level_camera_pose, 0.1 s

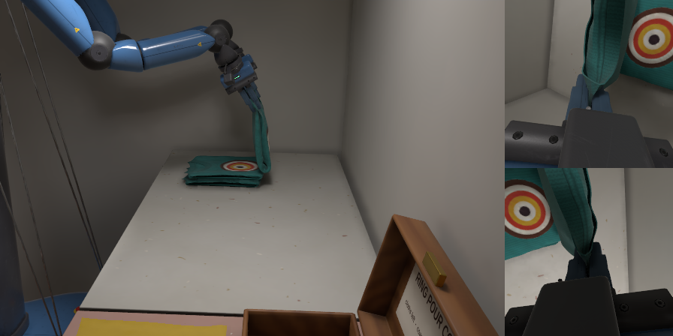R 15 335 1551, 49 85 17, 86 -50 0, 8. L 15 335 1689, 49 85 -17, -87 50 0, 8. Base. Camera 580, 1 32 95, 100 -2 0
R504584638549585517586450500008 L504584672549585483413550500008 B500500500

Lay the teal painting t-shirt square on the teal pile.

R502587637552584517585448500005 L502587671551584483415552500005
